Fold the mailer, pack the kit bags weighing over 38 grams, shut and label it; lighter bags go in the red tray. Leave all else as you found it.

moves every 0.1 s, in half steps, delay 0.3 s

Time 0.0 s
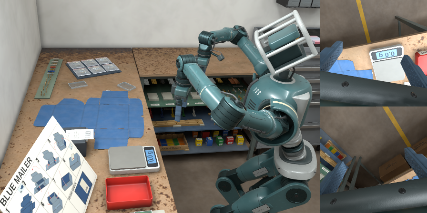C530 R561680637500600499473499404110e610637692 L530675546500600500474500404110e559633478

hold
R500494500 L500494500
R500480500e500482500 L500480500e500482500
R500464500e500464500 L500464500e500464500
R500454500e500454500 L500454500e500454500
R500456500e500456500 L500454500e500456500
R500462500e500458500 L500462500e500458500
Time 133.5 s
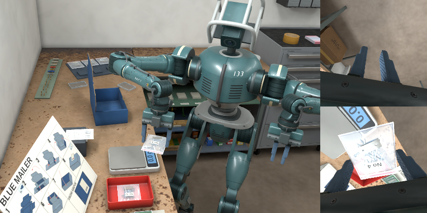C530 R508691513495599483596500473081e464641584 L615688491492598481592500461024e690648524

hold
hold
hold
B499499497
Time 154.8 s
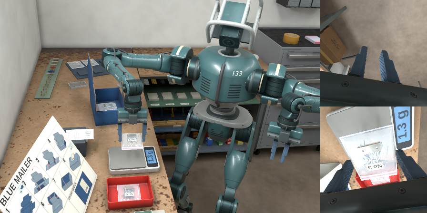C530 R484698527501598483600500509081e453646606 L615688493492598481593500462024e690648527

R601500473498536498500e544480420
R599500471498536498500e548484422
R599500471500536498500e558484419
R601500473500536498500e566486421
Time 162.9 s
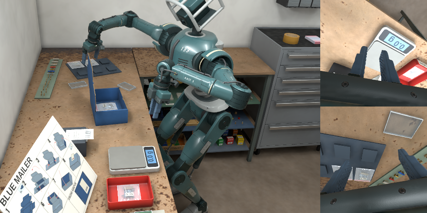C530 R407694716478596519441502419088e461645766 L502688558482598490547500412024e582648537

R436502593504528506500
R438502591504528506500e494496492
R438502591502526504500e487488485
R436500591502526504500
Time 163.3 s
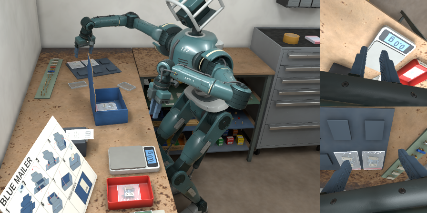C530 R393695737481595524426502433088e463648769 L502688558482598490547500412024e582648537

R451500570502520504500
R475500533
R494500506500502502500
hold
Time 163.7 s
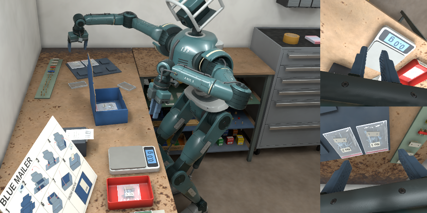C530 R381695757484594529414501449088e461646766 L502688558482598490547500412024e582648537

R500500498
hold
hold
R498498494
hold
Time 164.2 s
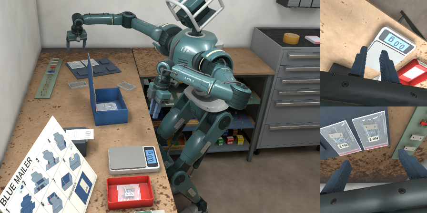C530 R379695759484594530413500451088e460646764 L502688558482598490547500412024e582648537

hold
hold
R494538508500500500504
R489574519
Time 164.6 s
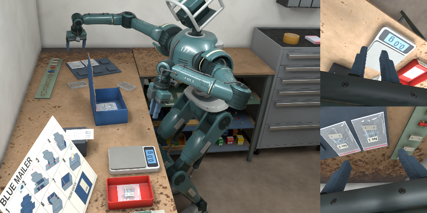C530 R379695758483594530413500451088e459646764 L502688558482598490547500412024e581648537

R485590525
R485584521
R491572514
R494560508
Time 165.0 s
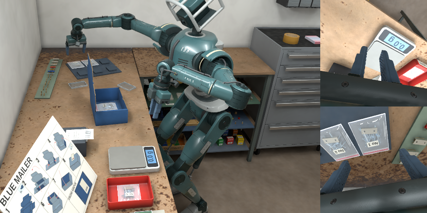C530 R377705761484594530413500451092e459649764 L502688558482598490547500412024e582648537

R498550504
R500540500500498500500
R500522500
R500508500
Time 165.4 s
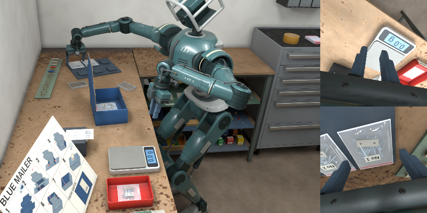C530 R375719764484594530413500451092e457653761 L502688558482598490547500412024e581648537

hold
hold
hold
hold
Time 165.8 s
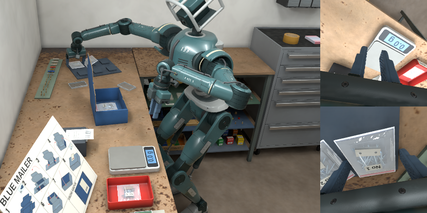C530 R375724764483594530413500451092e456655761 L502688558482598490547500412024e582648537

R502500502
hold
hold
hold
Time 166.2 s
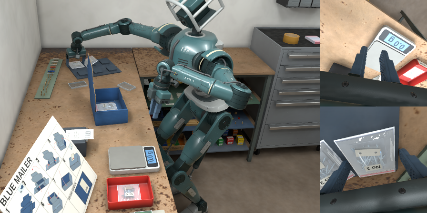C530 R375724764483594530413500451092e456655761 L502688558482598490547500412024e582648537

R500500500500500500486
hold
hold
hold
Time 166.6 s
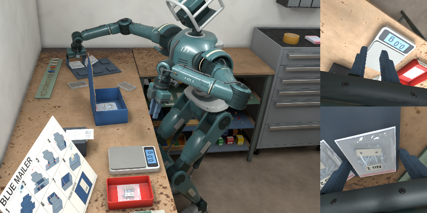C530 R375724764483594530413500451092e456655761 L502688558482598490547500412024e581648537

R500476500e504486502
R498432500500500500496e506472506
R500402498
R504396498
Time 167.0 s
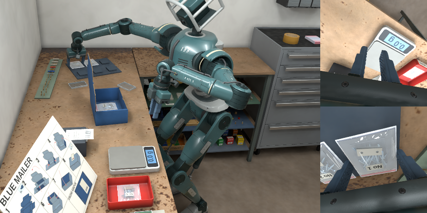C530 R375724764483594530413500451081e456655761 L502688558482598490547500412024e581648537

R510408490500492500500
R519426473500480500500
R532448450500468500500
R545472432500456500500
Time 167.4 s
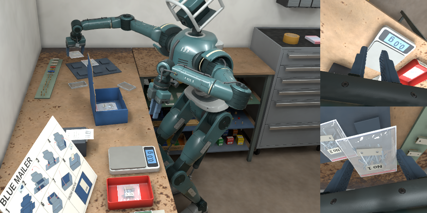C530 R376704763483594530414500450081e458650763 L502688558482598490547500412024e582648537

R554488421500446500500
R560494415500442498500
R562496411500442498500
R564498409500440498500
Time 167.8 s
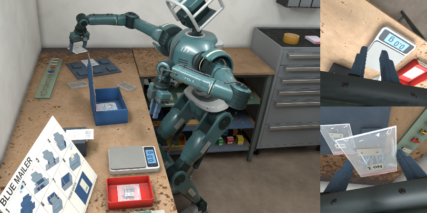C530 R384694752475594524431500428081e464648769 L502688558482598490547500412024e581648537

R564498409500440498500
R564498409500440498500
R564498407498440498500
R566498407498440498500
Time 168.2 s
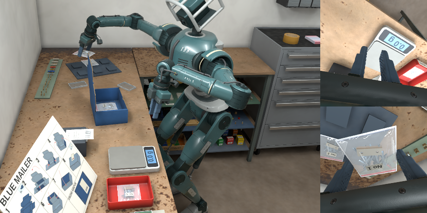C530 R397693733467594512468501405081e470651775 L502688558482598490547500412024e581648537

R566496409500440498500e496490494
R566498409500440498500e489486488
R566496409500442498500e485482487
R568496411500442498500e479486481
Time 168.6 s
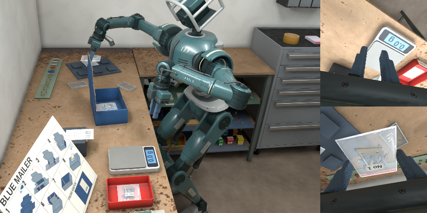C530 R411692713465594496512501401081e472652776 L502688558482598490547500412024e581648537

R568496411500440498500e475484477
R568498411500440498500e471480471
R568496411500440498500
R570496413500440498500
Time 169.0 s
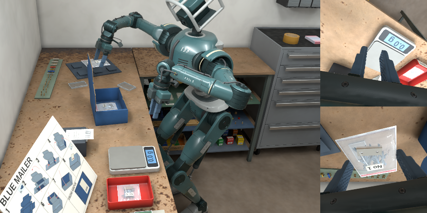C530 R425691694471594483553501415081e468649774 L502688558482598490547500412024e581648537

R555496433498454498500
R527498469498478500500
hold
R498500500
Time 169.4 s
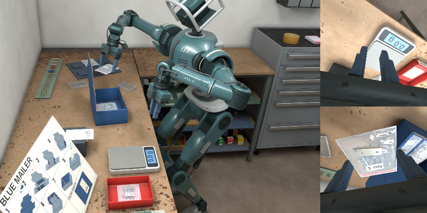C530 R440690675481594472584501446081e461644766 L502688558482598490547500412024e581648537

hold
B500501502
B502505507
B504510515
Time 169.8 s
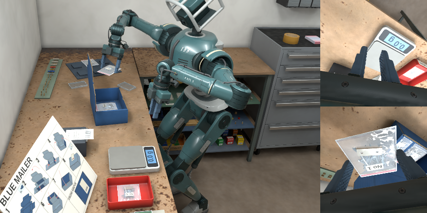C530 R441690673483594470587500451081e459643763 L502688558482598490547500412024e581648537

B505515524
B507519531
B508523538
B509527544
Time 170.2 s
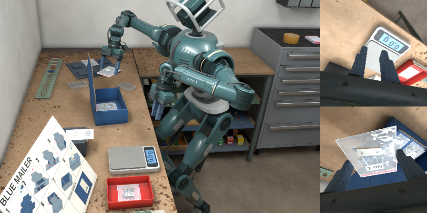C530 R441690667484594470588500453081e458643759 L506688553482598490550500413024e585648536

B510531550
B511534554
B512536557
B512537559
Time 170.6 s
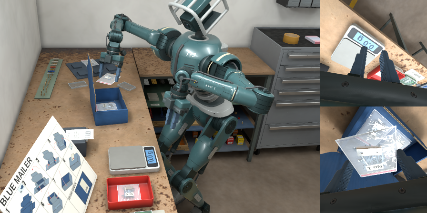C530 R445690642487594468593500464081e450643738 L523688537483598488560500420024e601648530

B512538561
B512538561
B512538560
B512536558
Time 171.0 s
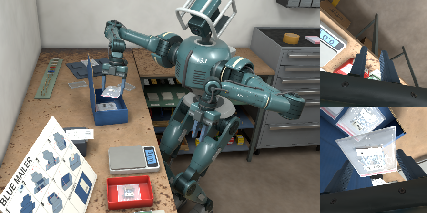C530 R455690607493594467598500481081e444643703 L550688517486598485573500432024e628648523

B511534555
B510532551
B509529546
B509525540
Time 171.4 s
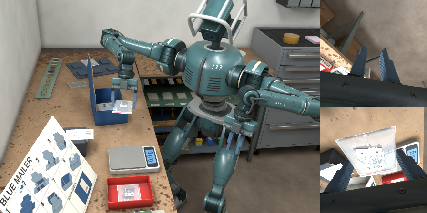C530 R472690573499594466600500498081e444643665 L581688502489598483584500446024e657648522

B508520533
B506515525
B504511518
B502506510
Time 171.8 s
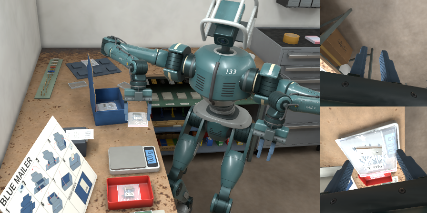C530 R487690552503594466599501510081e448643636 L603688495491598482590500456024e680648524

hold
hold
R471510475
R444520449500498500500
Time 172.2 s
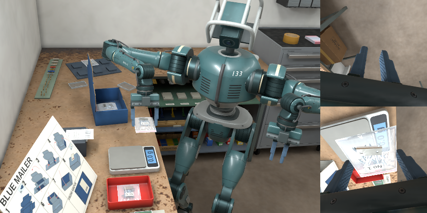C530 R494690543505594466599501516081e451643625 L615688492492598481592500462024e689648526

R433528439
R439534447
R458548462500500500500
R473566475
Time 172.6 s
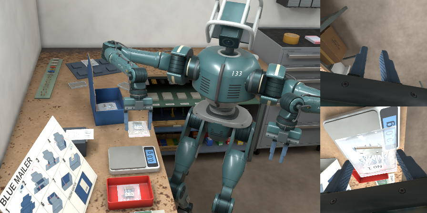C530 R486693536506594466599500517081e451644623 L614688492492598481592500461024e689648526

R487580489e499516488
R496584498e500518490
R500572502e500518492
R502554500e500514492
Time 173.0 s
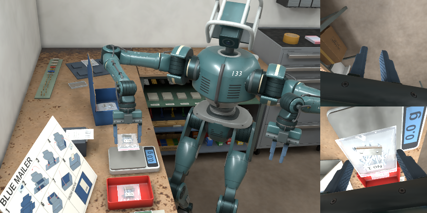C530 R478705529506594467599500517081e451647618 L614688492492598481592500461024e689648526

R502528500500498500500
hold
hold
hold
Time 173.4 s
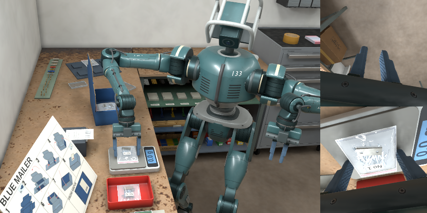C530 R478719529506594467599500517081e451650616 L614688492492598481592500461024e689648526

R500496500500500500523
R500490500502500502500
R498490500510500504500
R500496502518500503500
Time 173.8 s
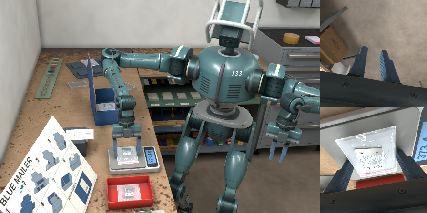C530 R478719529506594466598500517082e451651616 L614688492492598481592500461024e689648526

R500500500522500503500
R500502500520500505500
R500500502514500503500
R500500502
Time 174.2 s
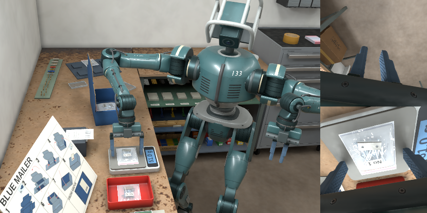C530 R478718529505597475598500518104e451649613 L614688492492598481592500461024e689648526

hold
hold
hold
hold
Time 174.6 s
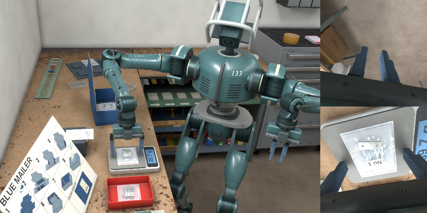C530 R478718529503599483598500518104e453648607 L614688492492598481592500461024e689648526

R500502500
hold
hold
hold
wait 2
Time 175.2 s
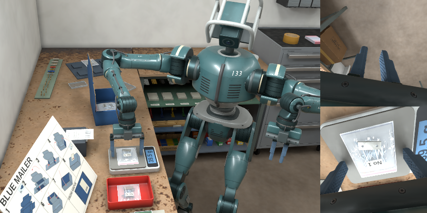C530 R478718529503599483598500518104e453648607 L614688492492598481592500461024e689648526

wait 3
R500508500500500500474
R500514500
hold
hold
R500504500
R500498500
R498464498
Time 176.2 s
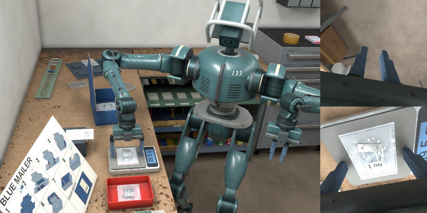C530 R478719529504599483598499518104e453649607 L614688493492598481592500461024e689648526

R500422498
R506406498498504502500e504464504
R516416493500508502500e506460498
R533438484500514500500
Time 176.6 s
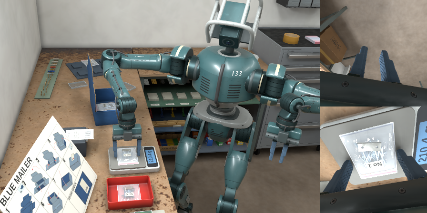C530 R478717529504599484598499518079e453648608 L614688492492598481592500461024e689648526

R551458476500522500500
R571478469500530500500
R584492462500534500500
R588500462500536500500e539476424
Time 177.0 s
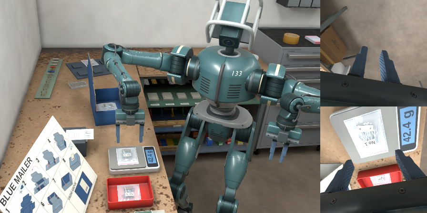C530 R482699527502598483599500512078e454641607 L614688492492598481592500461024e689648526

R588500462500538498500e545476424
R590500462498538498500e551480424
R590500460498538500500e559482423
R590500460500538500500e565484425
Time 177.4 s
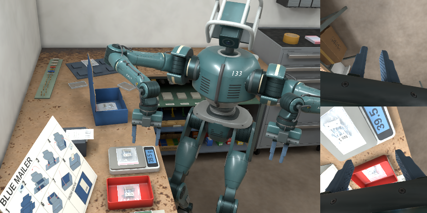C530 R498696520497599483599501488078e460636592 L614688492492598481592500461024e689648526

R584498464500534498500e565488433
R553500480498522498500
hold
hold
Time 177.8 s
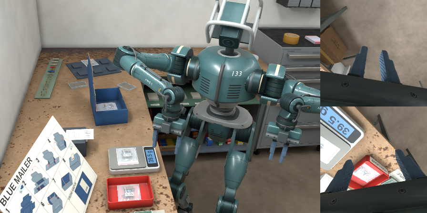C530 R518696511493599485592501460078e473632575 L614688492492598481592500461024e689648526

R498500500
R494500502500496500520
R463506516500484500500
R429512531502470500500
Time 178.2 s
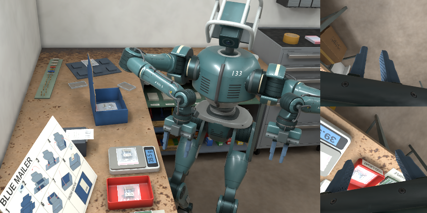C530 R524696509492598485587500451078e478631570 L614688493492598481592500461024e689648526

R412514538502464500500
R410514538500462500500
R412514538500462500500e446518579
R412514538500462502500e455516576
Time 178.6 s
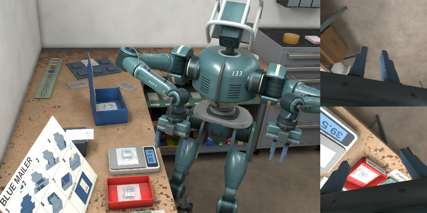C530 R517697512494599484592500462098e471633576 L614688492492598481592500461024e689648526

R412514538502462502500e459522576
R414516540502464500500e465524574
R420522538502466500500
R431532531500470502500
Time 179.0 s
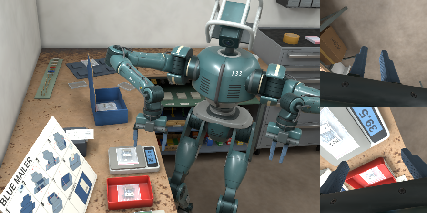C530 R498700520498598482599500489098e459638593 L614688493492598481592500461024e689648526

R457554518500480502500
R482570507
R496566502
R500548500500500500500
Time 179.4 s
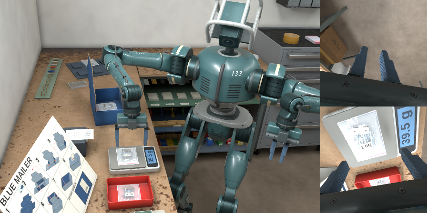C530 R481705528503599483599500514098e453643607 L614688492492598481592500461024e689648526

R500526500
hold
hold
R500502500500500500480
